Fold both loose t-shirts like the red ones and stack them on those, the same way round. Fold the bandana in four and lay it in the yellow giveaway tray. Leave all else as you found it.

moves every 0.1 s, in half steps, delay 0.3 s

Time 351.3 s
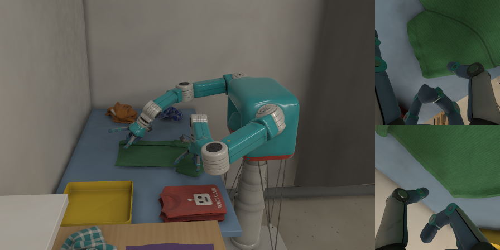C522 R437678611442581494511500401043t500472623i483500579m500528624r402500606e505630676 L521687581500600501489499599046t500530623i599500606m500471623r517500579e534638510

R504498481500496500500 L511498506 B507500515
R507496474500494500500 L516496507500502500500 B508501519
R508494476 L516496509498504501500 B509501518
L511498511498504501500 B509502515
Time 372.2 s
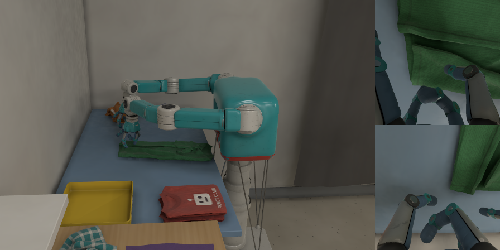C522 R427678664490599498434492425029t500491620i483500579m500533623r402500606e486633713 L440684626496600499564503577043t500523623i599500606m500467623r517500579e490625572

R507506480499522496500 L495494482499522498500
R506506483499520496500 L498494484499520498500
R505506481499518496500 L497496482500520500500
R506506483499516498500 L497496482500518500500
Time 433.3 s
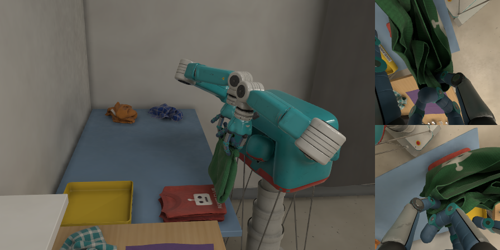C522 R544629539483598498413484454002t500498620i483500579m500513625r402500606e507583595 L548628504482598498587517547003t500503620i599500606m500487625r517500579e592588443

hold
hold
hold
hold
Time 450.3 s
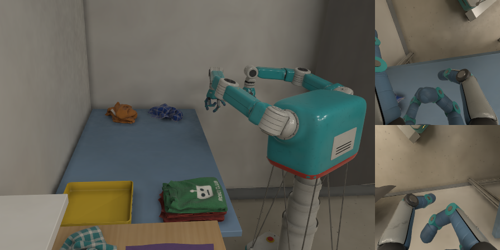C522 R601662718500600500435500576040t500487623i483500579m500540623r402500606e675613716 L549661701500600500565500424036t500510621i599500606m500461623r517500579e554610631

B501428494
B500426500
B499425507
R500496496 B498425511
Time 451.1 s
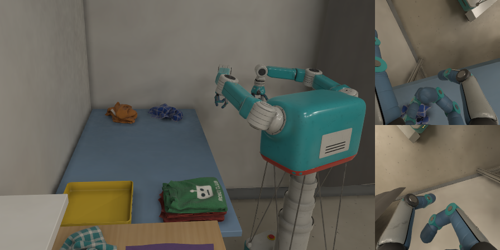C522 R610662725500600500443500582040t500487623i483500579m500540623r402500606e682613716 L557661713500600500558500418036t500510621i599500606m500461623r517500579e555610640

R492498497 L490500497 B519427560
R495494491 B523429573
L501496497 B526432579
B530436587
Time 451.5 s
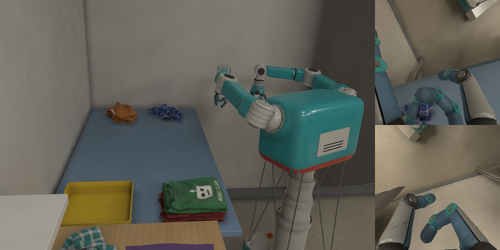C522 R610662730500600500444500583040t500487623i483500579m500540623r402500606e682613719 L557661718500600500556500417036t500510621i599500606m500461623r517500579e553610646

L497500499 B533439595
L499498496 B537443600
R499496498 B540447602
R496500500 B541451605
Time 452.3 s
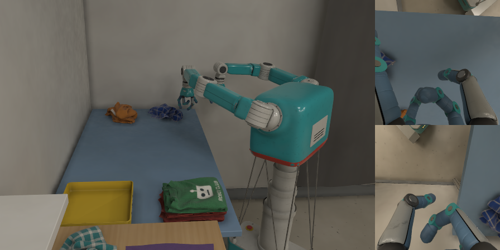C522 R545662727500600500416500554040t500487623i483500579m500540623r402500606e610613748 L501661696500600500584500446036t500510621i599500606m500461623r517500579e524609626

B543472600
B541476595
B539479590
L499498498 B536482584
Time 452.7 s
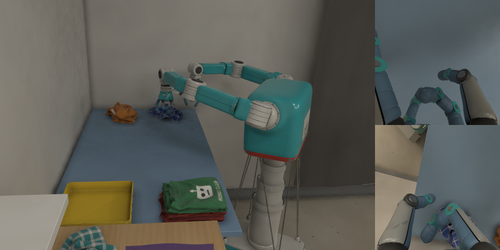C522 R514662717500600500406500535040t500487623i483500579m500540623r402500606e578613750 L476661677500600500594500465036t500510621i599500606m500461623r517500579e515609615

B533485577
B528487569
B523489560
L504494500 B518491549
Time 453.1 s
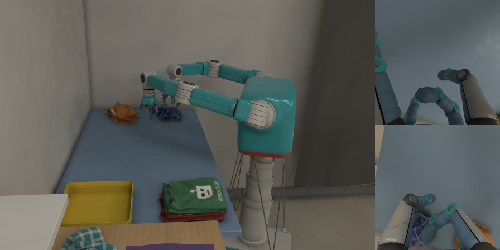C522 R484662701500600500401500515040t500487623i483500579m500540623r402500606e536613746 L455661653500600500599500485036t500510621i599500606m500461623r517500579e505609600

R504496500500502500500 B513493535
hold
L505496502
R505496502
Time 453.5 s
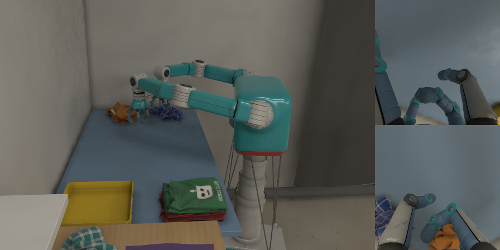C522 R470662688500600500400500503040t500487623i483500579m500540623r402500606e519613740 L448661638500600500600500497036t500510621i599500606m500461623r517500579e504609592

hold
R500498500
L500498500
hold
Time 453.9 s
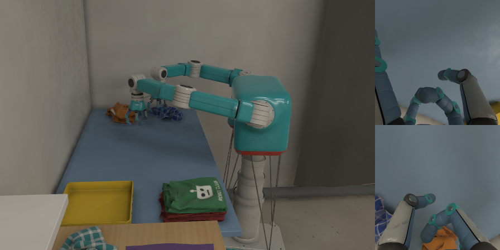C522 R469662686500600500400500502040t500487623i483500579m500540623r402500606e518613740 L448661636500600500600500499036t500510621i599500606m500461623r517500579e505609591

hold
hold
R498498501500494500500 L508498493500496500500 B500500500
R495498504500488500500 L515496488501492502500
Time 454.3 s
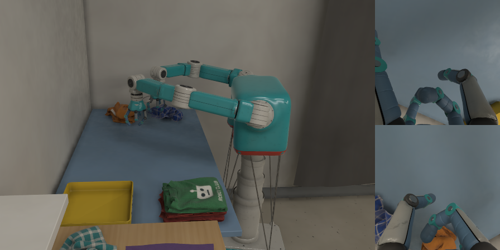C522 R469662686500600500400500501040t500487623i483500579m500540623r402500606e517613740 L447661636500600500600500499036t500510621i599500606m500461623r517500579e504610592

R493496505501484502500 L519496482501488502500
R492496507501480502500 L520498479499488503500
R490498508501478502500 L524498478499486503500
R488500509499478503500 L525496475501484502500
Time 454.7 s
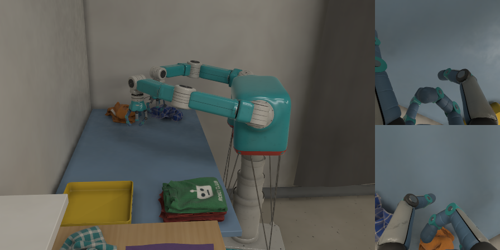C522 R468662687500600500400500495040t500487623i483500579m500540623r402500606e517613739 L449661634499600500600501503036t500510621i599500606m500461623r517500579e504608585

R488500509499476503500 L528496474501484502500
R485500512501474504500 L528498474501484502500
R484500513501472504500 L531498471501482502500
R482502515500470504500 L533498468501480502500
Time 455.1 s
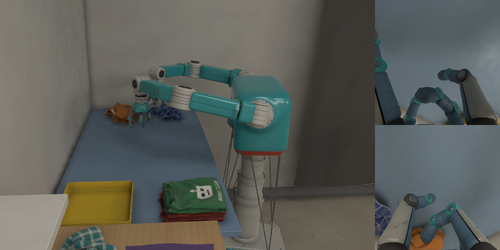C522 R465662688499600500402499481040t500487623i483500579m500540623r402500606e517614740 L453661630498600500599503513036t500510621i599500606m500461623r517500579e503606577

R481502516500468506500 L533496468501478502500
R479502519500468506500 L534496467500478504500
R478504519502468506500 L536496465500478504500
R478506519503466507500 L536496465501478504500
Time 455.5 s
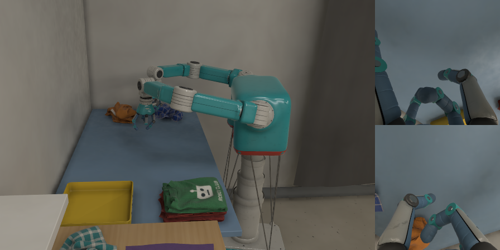C522 R461663692496600499409496458040t500487623i483500579m500540623r402500606e517615740 L460661622496600500596504528036t500510621i599500606m500461623r517500579e505603563

R476506520502466510500 L537498464501476502500
R473506524502466510500 L539498463501476502500
R473508525504466509500 L539496463501476504500
R473508525504466509500 L537496462501476504500
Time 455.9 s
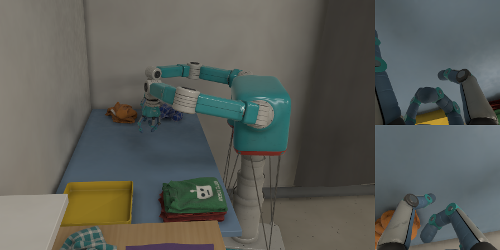C522 R455665696491600499423492437040t500487623i483500579m500540623r402500606e517616741 L467661615493600499590507544036t500510621i599500606m500461623r517500579e508601552

R472508526504466511500 L537498462501476504500
R472508526504466511500e502500506 L539498463501478504500
R473510525506466510500 L539498463503478503500
R472508526506468510500 L537496464503476503500
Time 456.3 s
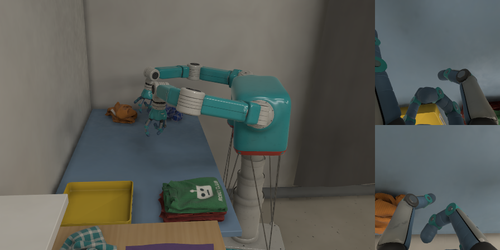C522 R449667701485599498442489419040t500487623i483500579m500540623r402500606e518618742 L475661607490600498580509560036t500510621i599500606m500461623r517500579e513599542

R472512526506470510500 L536498465501478504500
R471510524506470510500 L534496467501478504500
R473512525506470510500 L534496467501480504500
R473514525507472512500 L533496468501480504500
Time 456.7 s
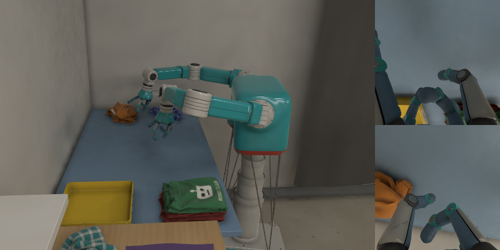C522 R443670706479598497462489408040t500487623i483500579m500540623r402500606e518618743 L482661600488599499569509571036t500510621i599500606m500461623r517500579e517597535

R474518527507476512500 L530498471503480501500
R474518527505478513500 L528498474503482501500e527492475
R475516525505478513500 L527496475503484503500
R476516527507480512500 L527496475501486504500
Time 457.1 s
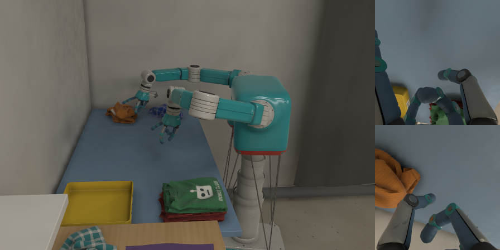C522 R436674713471596497486492401040t500487623i483500579m500540623r402500606e518622743 L490661592485599498555510583036t500510621i599500606m500461623r517500579e524596526

R479514523506482510500 L524496478501486502500
R480516521505484509500 L522498479501486502500
R482514520505486509500 L519498482501488502500
R485510517505488509500 L518498485503492501500
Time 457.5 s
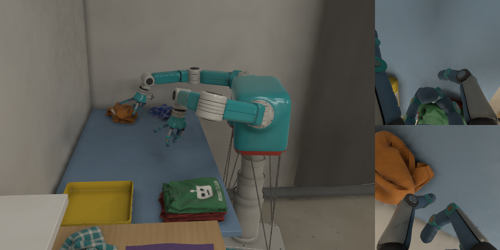C522 R431677718464593495501495400040t500487623i483500579m500540623r402500606e518625744 L495661587484599498546509588036t500510621i599500606m500461623r517500579e529595522

R492504507502494506500
L506496498500498500500
hold
hold
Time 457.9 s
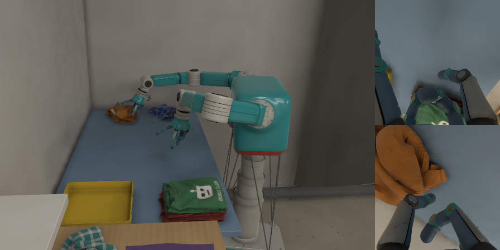C522 R426681722458591495513500401040t500487623i483500579m500540623r402500606e518628743 L499661582483598498538509592036t500510621i599500606m500461623r517500579e534595517

R503496501t500491500m500492500
Rt500489500m500490501 L500498500
Rt500490500m500490500
Rm500490500
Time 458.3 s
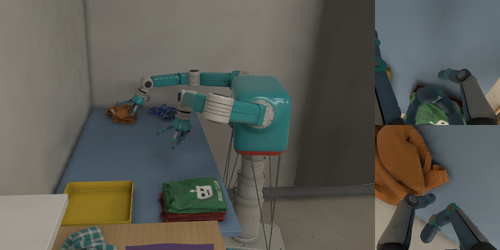C522 R426681722458591495513500401040t500487623i483500579m500540623r402500606e518628743 L499661582483598498538509592036t500510621i599500606m500461623r517500579e534595517

hold
hold
hold
hold
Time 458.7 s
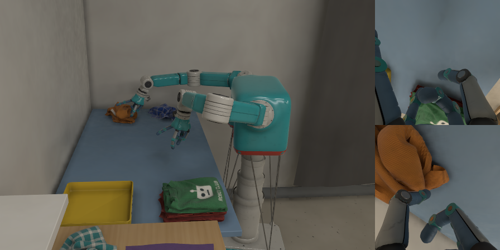C522 R426681722458591495513500401039t500475623i483500579m500528624r402500606e518628743 L499661582483598498538509592036t500510621i599500606m500461623r517500579e533595518

hold
R503502507499500503500
R507510517498500507500
R508518525499500509500
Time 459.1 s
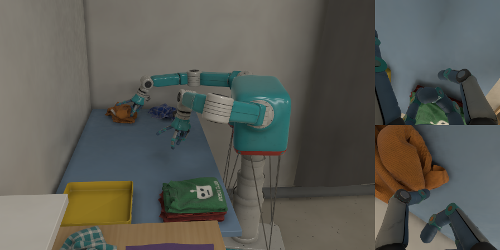C522 R426681722458591495513500401036t500475623i483500579m500525623r402500606e518628743 L499661582483598498538509592036t500510621i599500606m500461623r517500579e533595518

R506520526499500509500
R505526519498500507500
R503528514498500507500
R503530507500500506500
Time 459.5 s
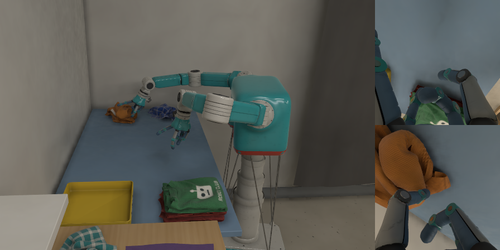C522 R427684726455589494513500401036t500475623i483500579m500525623r402500606e521629748 L499661583483598498538509592036t500510621i599500606m500461623r517500579e533595518

R501528502500500504500
R498526501
R498520501499500503500
R499510498
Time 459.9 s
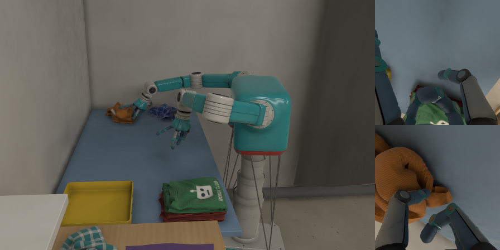C522 R427691729450586494513500401036t500475623i483500579m500525623r402500606e523635751 L499661583483598498538509592036t500510621i599500606m500461623r517500579e533595518

hold
R502498499
hold
hold
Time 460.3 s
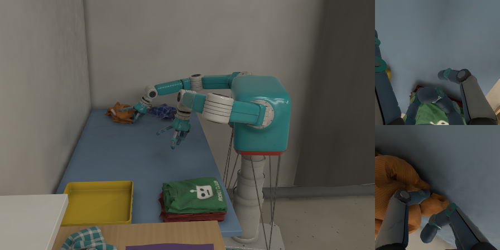C522 R426695729449586493513500401036t500475623i483500579m500525623r402500606e523636750 L499661583483598498538509592036t500510621i599500606m500461623r517500579e533595518

hold
hold
Rt500510502m500493501
Rt500511501
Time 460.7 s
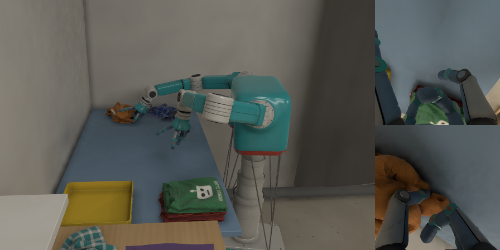C522 R426695729449586493513500401036t500475623i483500579m500525623r402500606e523636750 L499661582483598498538509592036t500510621i599500606m500461623r517500579e533595518

Rt500513499m500492500
Rt500516496m500490498
Rm500489497
Rm500489497
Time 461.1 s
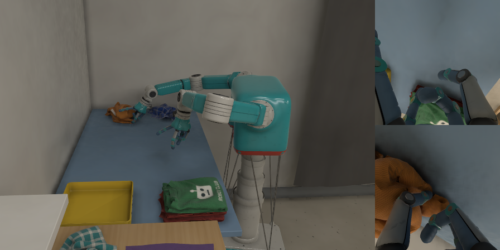C522 R427695729449585493513500401023t500484625i483500579m500520625r402500606e523636750 L499661582483598498538509592036t500510621i599500606m500461623r517500579e533595518

Rm500489496
Rt500505497m500489496
Rt500506496m500489496
hold
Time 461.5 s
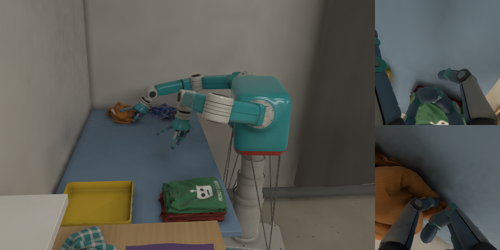C522 R427695729449586493513500401005t500494623i483500579m500512623r402500606e523637750 L499661582483598498538509592036t500510621i599500606m500461623r517500579e533595518

Rm500490495
hold
Rt500507495
hold
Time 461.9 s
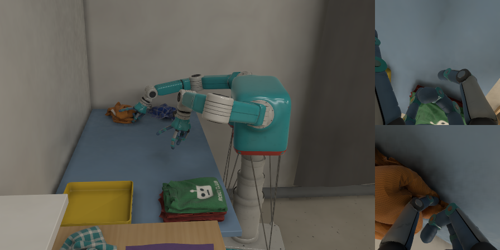C522 R427695729449586493513500401004t500493623i483500579m500510624r402500606e523637750 L499661582483598498538509592036t500510621i599500606m500461623r517500579e533595518

hold
hold
hold
hold
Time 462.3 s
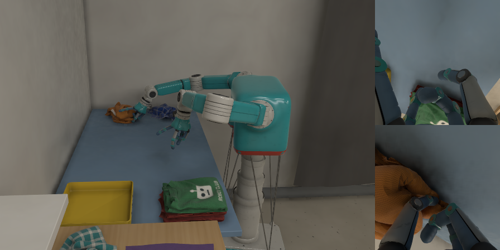C522 R427695729449586493513500401004t500492623i483500579m500510623r402500606e523637750 L499661582483598498538509592036t500510621i599500606m500461623r517500579e533595518

hold
hold
hold
hold
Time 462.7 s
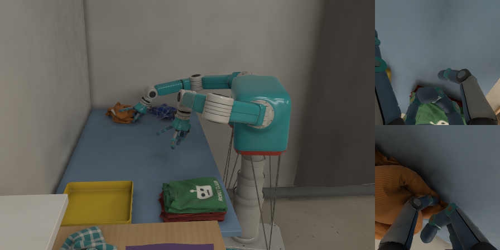C522 R427695729449586493513500401004t500492623i483500579m500509623r402500606e523637750 L499661582483598498538509592036t500510621i599500606m500461623r517500579e533595518

hold
hold
R502482493e499484503
R501464487501500502500
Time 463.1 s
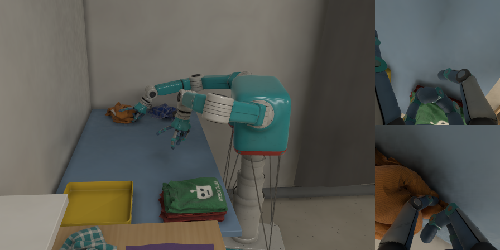C522 R427695729449586493513500401004t500492623i483500579m500509623r402500606e523637750 L499661582483598498538509592036t500510621i599500606m500461623r517500579e533595518

R504452481
R505450481501500502500
R504444477499500503500
R505440470500500504500
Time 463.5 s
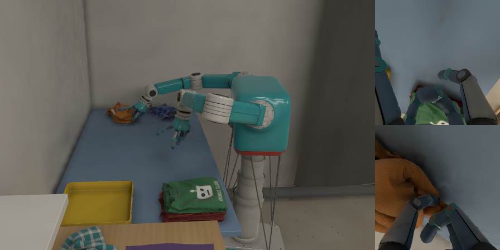C522 R426691727448585493513500401004t500492623i483500579m500509623r402500606e523633751 L499661582483599498538509592036t500510621i599500606m500461623r517500579e533595518

R508438465500500504500
R509436462500500504500
R511434457498500505500
R515432451498500507500
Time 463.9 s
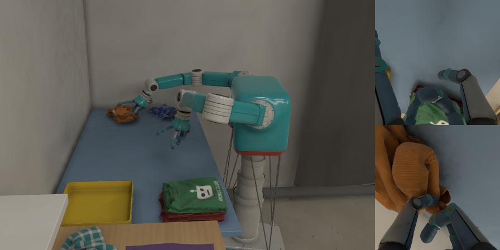C522 R427680721446584493513500401004t500492623i483500579m500509623r402500606e523627752 L499661582483598498538509592036t500510621i599500606m500461623r517500579e533595518

R520430447498500507500
R522428440498500507500e500462496
R525430437499500509500e496462491
R527432436499500509500e495466487
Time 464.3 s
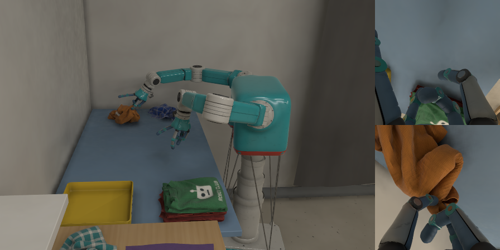C522 R429668713443582493513500401004t500492623i483500579m500509623r402500606e523622752 L499661582483598498538509592036t500510621i599500606m500461623r517500579e533595518

R529432437498500507500
R529430437498498507500
R531432436498498507500
R534434438498500507500
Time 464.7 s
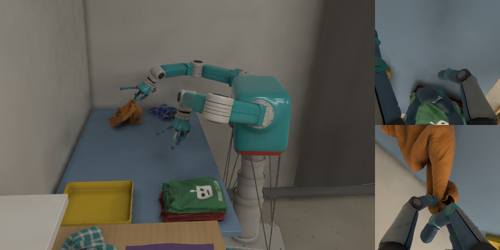C522 R434653700438578492513500401004t500492623i483500579m500509623r402500606e522614751 L499661582483598498538509592036t500510621i599500606m500461623r517500579e533595518

R536436439500500506500
R537438441500500506500
R538442444498500507500
R541444445498500507500
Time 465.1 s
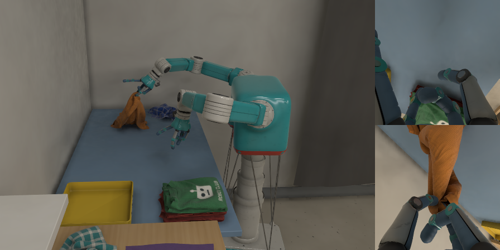C522 R441637684434574491513500401004t500492623i483500579m500509623r402500606e520606745 L499661583483598498538509592036t500510621i599500606m500461623r517500579e533595518

R540448448500500504500
R539452451500500504500e498466468
R538456453500500504500e503466475
R537458458500500504500
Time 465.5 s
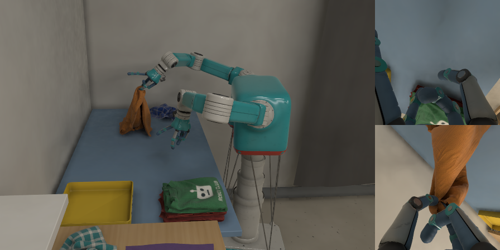C522 R449625672430571491513500401004t500492623i483500579m500509623r402500606e519599739 L499661583483598498538509592036t500510621i599500606m500461623r517500579e533595518

R534464461500500504500
R532468466500500504500
R529470469
R525476475499500503500
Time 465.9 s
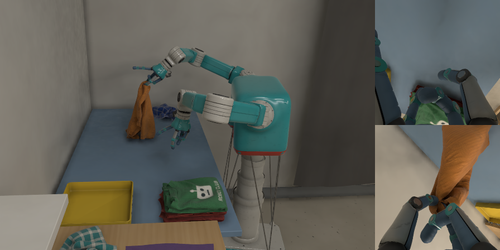C522 R455617663428569491513500401004t500492623i483500579m500509623r402500606e520594734 L499661583483599498538509592036t500510621i599500606m500461623r517500579e533595518

R514484486
hold
R502496499
hold
